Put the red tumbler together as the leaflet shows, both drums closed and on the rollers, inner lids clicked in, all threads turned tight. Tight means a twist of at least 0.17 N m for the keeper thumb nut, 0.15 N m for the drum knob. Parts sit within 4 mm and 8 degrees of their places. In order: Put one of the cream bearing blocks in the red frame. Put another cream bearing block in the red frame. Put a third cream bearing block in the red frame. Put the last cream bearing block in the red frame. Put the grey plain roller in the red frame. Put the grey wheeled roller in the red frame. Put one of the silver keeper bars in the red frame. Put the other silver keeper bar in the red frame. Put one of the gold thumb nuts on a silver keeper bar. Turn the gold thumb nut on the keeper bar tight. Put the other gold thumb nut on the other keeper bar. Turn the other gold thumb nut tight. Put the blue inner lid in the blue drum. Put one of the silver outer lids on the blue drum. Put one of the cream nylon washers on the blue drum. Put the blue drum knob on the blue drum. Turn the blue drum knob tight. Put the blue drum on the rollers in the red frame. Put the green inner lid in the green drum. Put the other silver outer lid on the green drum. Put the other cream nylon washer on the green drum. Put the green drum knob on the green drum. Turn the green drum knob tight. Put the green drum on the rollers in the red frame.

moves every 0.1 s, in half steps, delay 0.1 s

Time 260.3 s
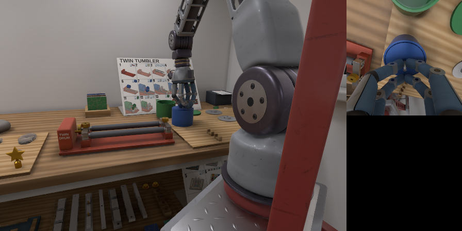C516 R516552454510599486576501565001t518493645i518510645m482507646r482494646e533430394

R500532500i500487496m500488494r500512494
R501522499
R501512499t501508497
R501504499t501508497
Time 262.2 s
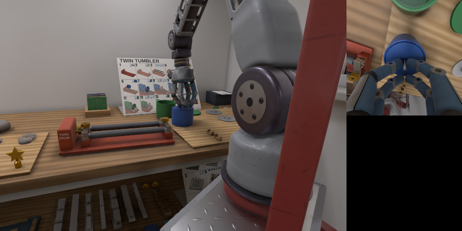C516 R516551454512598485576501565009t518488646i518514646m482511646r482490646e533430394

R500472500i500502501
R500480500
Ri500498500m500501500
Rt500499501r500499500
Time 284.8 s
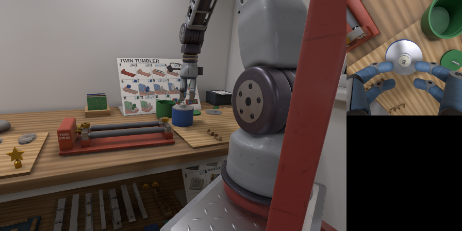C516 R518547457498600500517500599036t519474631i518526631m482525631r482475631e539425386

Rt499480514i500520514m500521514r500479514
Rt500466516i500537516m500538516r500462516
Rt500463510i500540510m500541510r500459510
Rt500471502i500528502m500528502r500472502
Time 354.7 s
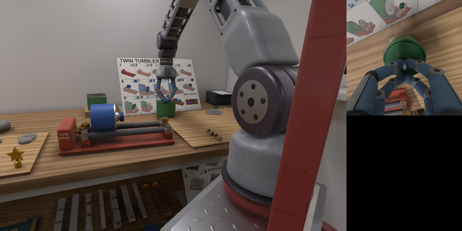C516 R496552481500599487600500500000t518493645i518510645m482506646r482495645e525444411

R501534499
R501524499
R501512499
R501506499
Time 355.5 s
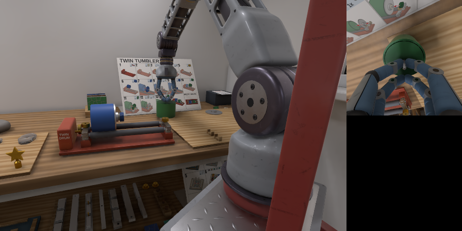C516 R496551480500599486600500501000t518492646i518509646m482506646r482495645e525444412

Rt500507497i500490496m500491496r500509496
Rt500502499i500496499m500497499r500503499
Rt500499500i500501500m500501500r500499500
hold
Rt500499500i500501500m500501500
R500500500t500499500i500501500m500501500r500499500
R500494500t500496500i500503500m500503500r500497500
R500488500t500492500i500508500m500507500r500492500
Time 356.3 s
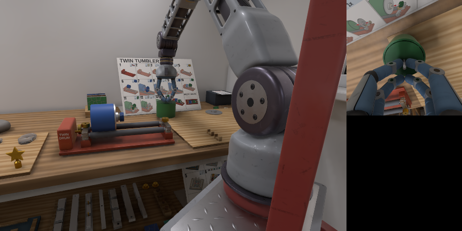C516 R496551480501599485600500501005t518490646i518511646m482508646r482493646e525444412

R499476501t500491500i500509500m500510500r500490500
R499472501i500506501r500491501
R500480500
hold
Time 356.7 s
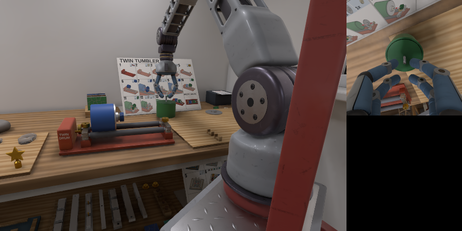C516 R496546480500599485600500501022t518481646i518519647m482517646r482483646e525443410

Rt500500501
Rr500499500
Rm500501501r500499500
Rt500492502i500508502m500508503r500492502
Rt500474505i500525505m500526505r500474505
Rt500461503i500543502m500543502r500457502
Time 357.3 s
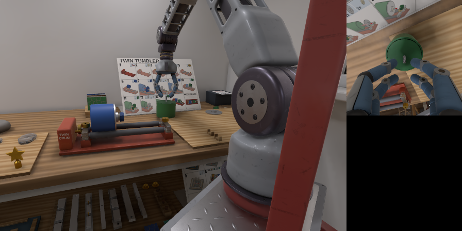C516 R496546480501599485600500501031t518476648i518523648m482523648r482477648e525443410

Rt500458497i500545497m500546497r500454497
Rt500469495i500532495m500532495r500468495
hold
hold
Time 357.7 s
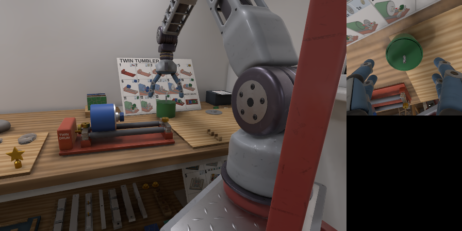C516 R496546480501599485600500501126t518429648i518571648m482571648r482429648e525443410

hold
R504488501t500506500i500499500m500499500r500501500
R513478504t500512500i500495500m500495500r500505500
R528476508503500500500t500512500i500492500m500492500r500508500
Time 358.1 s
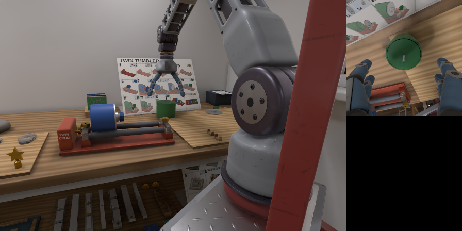C516 R496544481501599485600500501126t518429647i518573647m482573647r482427647e526443410

R544482515t500509499i500490499m500490499r500510499
R560490519503500500500t500506499i500490499m500490499r500510499
R572500523504500501500t500505500i500490500m500490500r500510500
R578508523504500501500t500504500i500490500m500490500r500510500
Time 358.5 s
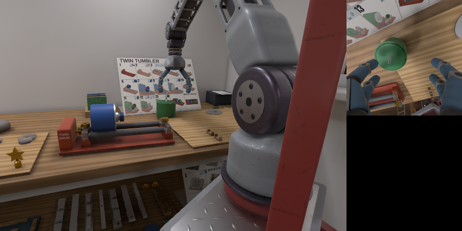C516 R507541484500599487600500501102t518442646i518560647m482560646r482440646e530441409

R580514524503500500500t500505500i500489500m500489500r500511500
R577520524504500499500t500506500i500489500m500488500r500512500
R577522524506500500500t500507500i500489496m500488495r500512495
R577526524t500507500i500489491m500488491r500512491
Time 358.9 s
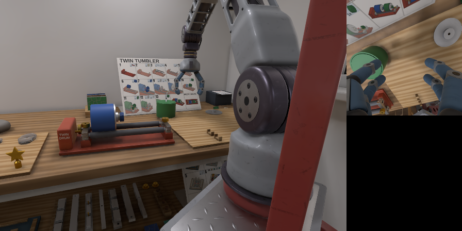C516 R524545489500600490600500500083t518448647i518547647m482547646r482453646e538441411

R577530524504500499500t500507499i500489487m500489487r500511487
R574534522504498499500t500508495i500490487m500490488r500510488
R572534520506498500500t500509491i500496493m500496493r500504493
R570540523t500509489i500496497m500496497r500503497
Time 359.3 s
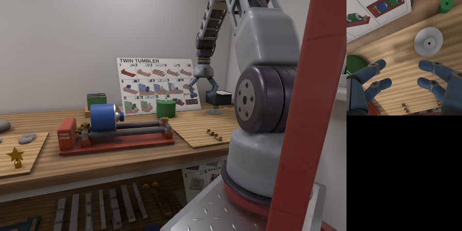C516 R541551495500600493600500501058t518458644i518532632m482532632r482469632e545444415

R565544522503500500500t500509489i500497499r500502499
R555546518504500499500t500507495i500499499m500499499
R543542511t500500503i500495498m500495498r500506498
R526538508t500497501i500499500m500499500r500501500
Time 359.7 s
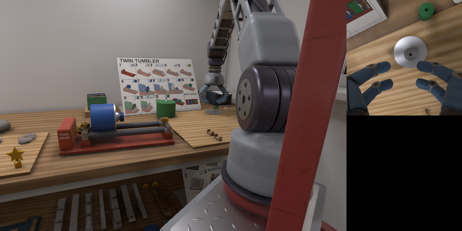C516 R554561499500600496600500501045t518469633i518530631m482529630r482471631e551448420

R514532505t500501496
R504518501t500501497i500500501
Rt500503499i500496499m500497499r500503499
R500500500t500500499i500501500m500501500r500499500
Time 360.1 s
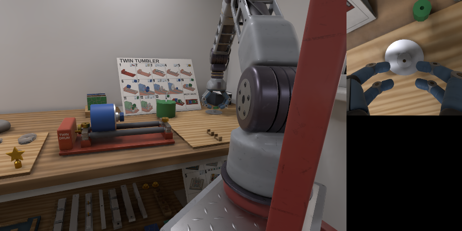C516 R557566500500600496600500501044t518468632i518528631m482528631r482472630e553452423

Rt500500499i500501500m500501500r500499500
R500502500t500501498i500498499m500498499r500502499
R500510500t500504499i500493498m500493498r500506498
R501520501t500505498i500492497m500492497r500508497
R501524501t500501500i500504501m500503501r500497501
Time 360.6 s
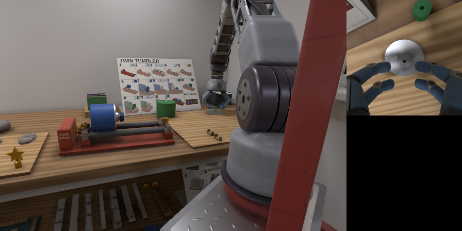C516 R557567500500600496600500501039t518470630i518525629m482526629r482474629e553452424

R500520500501500501500t500499501
R499516499
R500512500m500503501r500497501
hold
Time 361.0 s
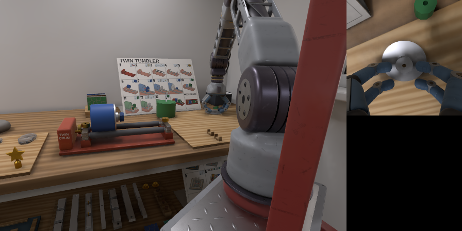C516 R557572500500600497600500501041t518471631i518528630m482527630r482472630e554454425

hold
hold
Rt500504500i500499500m500498500r500502500
Rt500507500i500495500m500495500r500505500
hold
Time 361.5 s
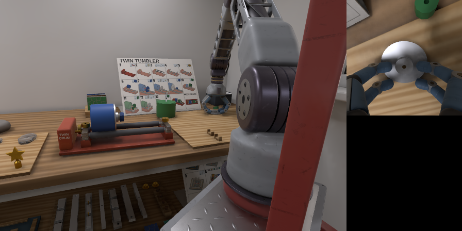C516 R557572500500600497600500501040t518473631i518529630m482528631r482472630e554454426

Ri500495500m500495500r500505500
Ri500495500m500495500r500505500
Ri500495500m500495500r500505500
Rt500502500i500495500m500495500r500505500
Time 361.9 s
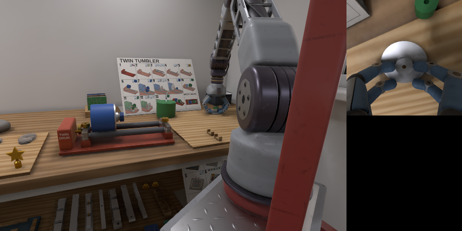C516 R557572500500600497600500501029t518478631i518523630m482522630r482478630e554454426

Rt500498500i500501500m500495500r500505500
Rm500495500r500505500
Rm500495500r500505500
Rm500495500r500505500
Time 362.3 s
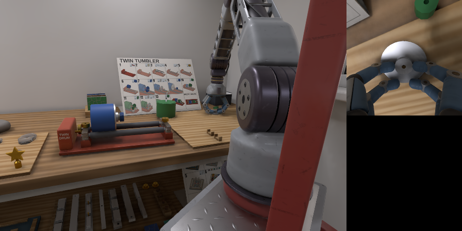C516 R557572500500600497600500501030t518476631i518522631m482516630r482484630e554454426

Rm500495500r500505500
Rm500495500r500505500
Rm500495500r500505500
Rm500495500r500505500
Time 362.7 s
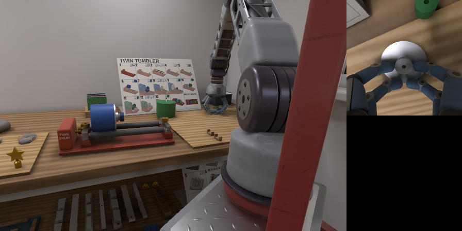C516 R557572500500600497600500501031t518476631i518523630m482510631r482490630e554454426

Rm500495500r500505500
Rt500505499i500497499m500498499r500502499
Rt500509498i500492497m500494496r500506496
Rt500506500i500497500m500497499r500503499
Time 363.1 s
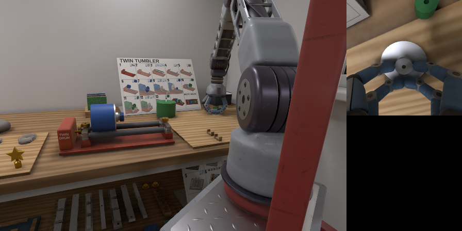C516 R557572500500600497600500501028t518478631i518522630m482507631r482493631e554454426

Rt500503500i500498500m500497499r500503499
Rt500505498i500493498m500493497r500507497
Rt500508496i500488494m500489493r500511493
Rt500509496i500487494m500489493r500511493
R500496500t500510496i500486494m500488493r500512493
R500490500
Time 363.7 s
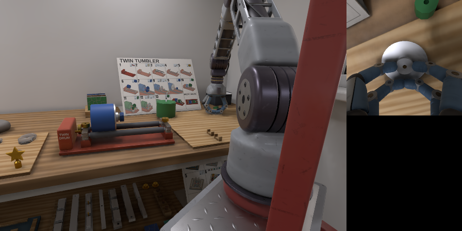C516 R557572500500600497600500501024t518481631i518521630m482506630r482494630e554454426

R500484500
R497478500
R486466495
R469456489
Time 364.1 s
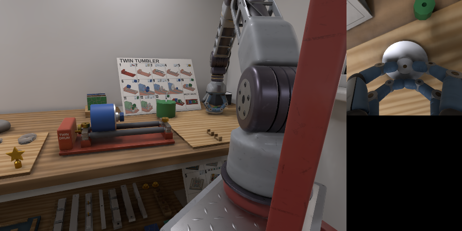C516 R557569500500600497600500501023t518482631i518521631m482506631r482494631e554453424

R445446479
R422444471
R408442466
R402446463
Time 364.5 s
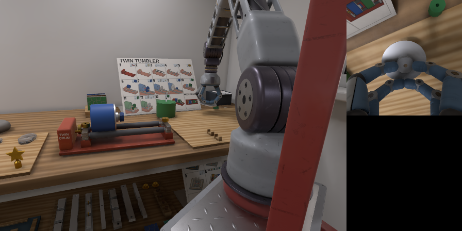C516 R545558496500600497600500501023t518483631i518522631m482506631r482494631e548446417

R398448462
R393452460
R393458460
R393466460
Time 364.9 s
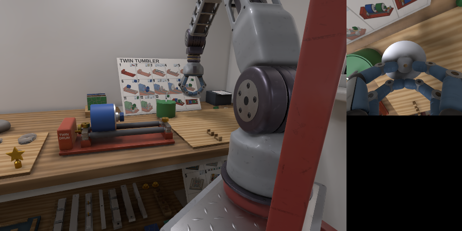C516 R523547487500600497600500501023t518483631i518522631m482506631r482494631e538438408

R398478462
R408490466500502500500
R435510475
R462524485
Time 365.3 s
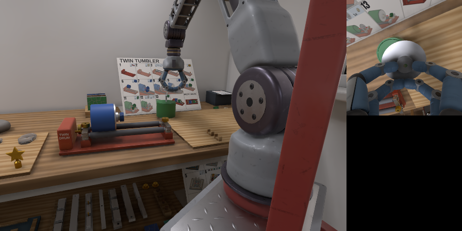C516 R501542479500600497600500501023t518483631i518522631m482506631r482494631e529436402

R483520495
hold
hold
hold
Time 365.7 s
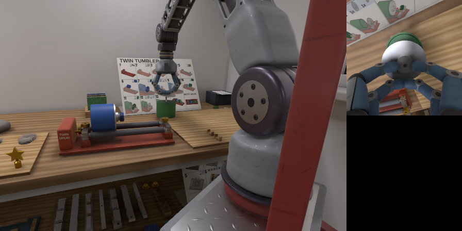C516 R496545477500600497600500500023t518483631i518522631m482506631r482494631e526437403

R500500500
R500500500499500496500
R500500500497500489500
R497498500496500484500
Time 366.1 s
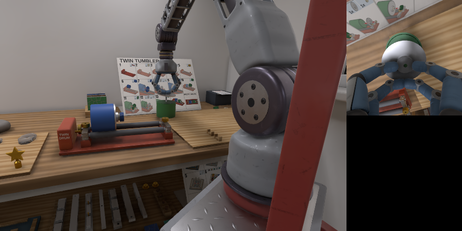C516 R496545477502600496600498500023t518483631i518522631m482506631r482494631e526437403

R497498500498500484500
R499498501498500487500
hold
hold
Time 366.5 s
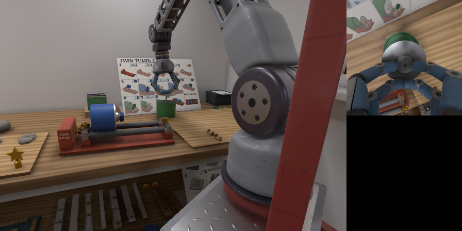C516 R496545477512599494599488500023t518483631i518522631m482506631r482494631e523439404

hold
R499502504
R499502510
R499504513
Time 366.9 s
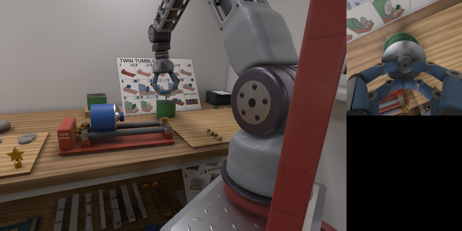C516 R496545478512599494599488500023t518483631i518522631m482506631r482494631e523440405

R500504511
R499504507
R500506503
R500510500
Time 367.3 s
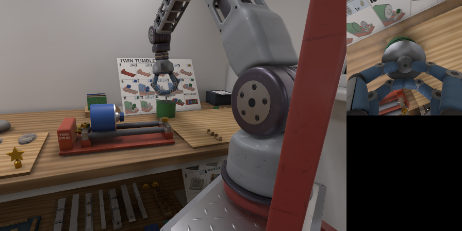C516 R495546480512599494599488500023t518483631i518522631m482506631r482494631e522441407

R501512499
R500514500
R500516500
R500518500
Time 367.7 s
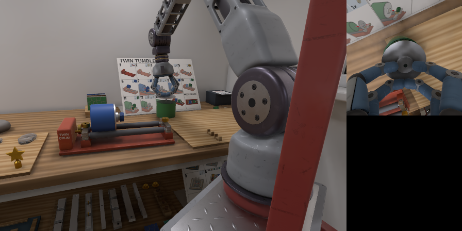C516 R495549480512599494599488500023t518483631i518522631m482506631r482494631e522442408

R500516500
R500516500
R500516500
R500512500
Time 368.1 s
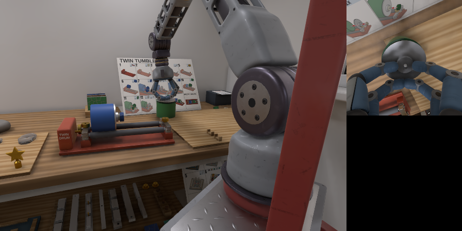C516 R496553480512599494599488500023t518483631i518522631m482506631r482494631e521443409

R500506500
R500502500
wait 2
R500502500t500504498i500493497m500493497r500506497
Rt500500501i500499500m500499500r500501500
Rt500499500i500501500m500501500r500499500
hold
Rt500499499i500501500m500501499r500499499
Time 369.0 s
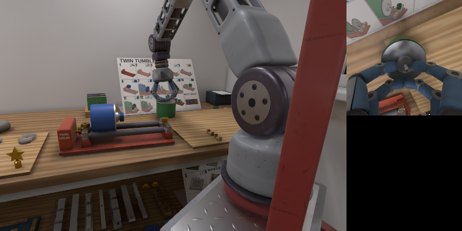C516 R495554480512599494599488500025t518481632i518522631m482507631r482493631e521444409

R500500500t500498499i500502500m500501499
R500494500t500495500i500506501m500505500r500495500
R500486500t500493500i500509500m500511500r500489500
R500478500t500492501i500510503m500517500r500482500
R503472503500498500500t500493500i500509504m500516500r500484500
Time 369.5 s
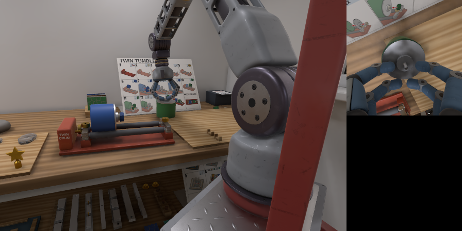C516 R495552480512599494599488500038t518475631i518529631m482514631r482486631e521443409

R516464510500484503500t500497500i500504503r500489500
R531460522499466504500t500500499i500501500
R554470539497440506500i500498498
R574486553496416507500i500497497
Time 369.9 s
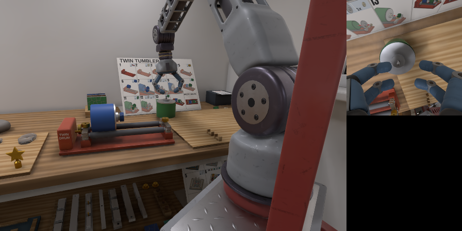C516 R500545483511599496598490519047t518471631i518534634m482527631r482472631e524441407

R587496560496404507500i500497497
R588506561497398506500
R590512563499396504500i500498499
R591516561500398503500i500498500
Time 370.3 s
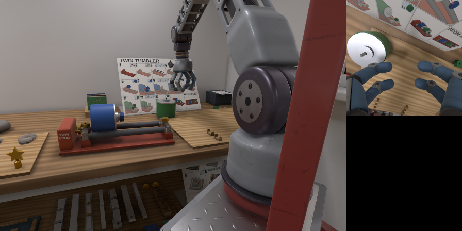C516 R519544496508600500561495579043t518472630i518531631m482528631r482472631e533442412

R591518561501398501500i500497500
R590522563501396501500
R590524563503396500500
R590526563504396499500
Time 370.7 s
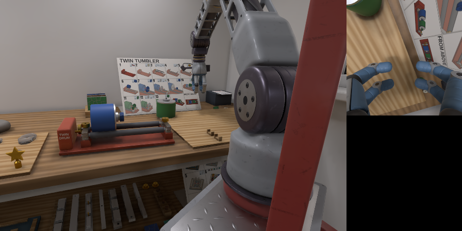C516 R539549510504600505489495599041t518472630i518528631m482528631r482472631e542448419

R590528563504398496500
R590532563506398494500
R588536561507396493500
R588538561508398491500
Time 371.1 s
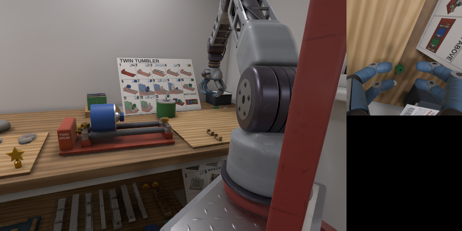C516 R558555524501599511423494563041t518472630i518528631m482528631r482472631e552457428

R587544560508402491500
R583546556508408491500
R561548543507430493500
R539542526506454494500
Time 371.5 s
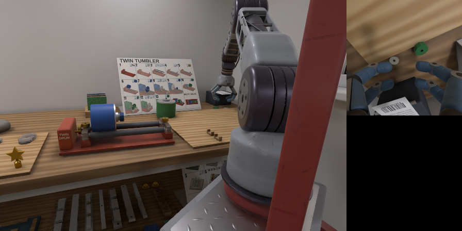C516 R577565536497599516400498499041t518472630i518528631m482528631r482472631e563472437

R519524512504476496500
hold
hold
hold
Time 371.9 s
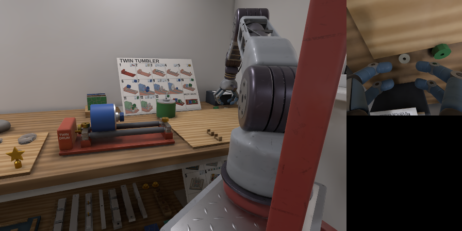C516 R580569539497598517401500483041t518472630i518528631m482528631r482472631e567478439

R499510499t500503500i500497500m500497500r500503500
R499520499t500502500i500496499m500496499r500504499
R499524499t500501500i500499500m500498500r500501500
R500522500i500499500m500498500r500501500
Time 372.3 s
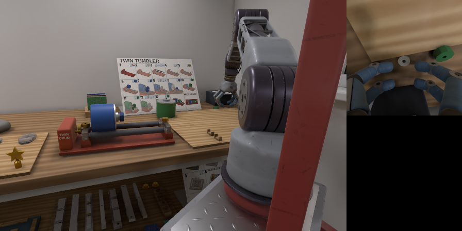C516 R580572539497598517401500483036t518474630i518526631m482525631r482475630e566479440

R500518500t500503499i500494498m500495498r500505498
R500512500t500501500i500499500m500501500r500501500
Rm500502500
R499504499499500501500t500500501m500503501r500498501
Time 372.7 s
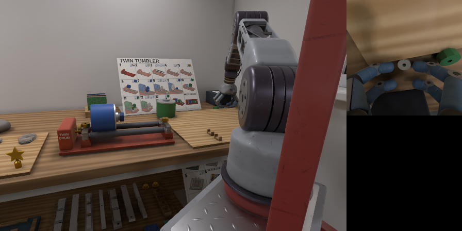C516 R580574539498598518401501483032t518475630i518523630m482523630r482477630e567480440

R499504499
Rt500501501i500501500
Rt500503500i500498500m500498500r500502500
Rt500506500i500495500m500495500r500505500
hold
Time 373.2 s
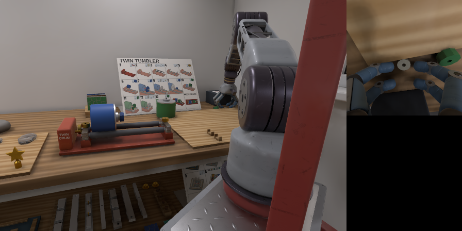C516 R580574539498599517401500483032t518476631i518524631m482524631r482476630e567481440

Ri500495500m500495500r500505500
Rt500503500i500495500m500495500r500505500
Ri500495500m500495500r500505500
Rt500503500i500495500m500495500r500505500
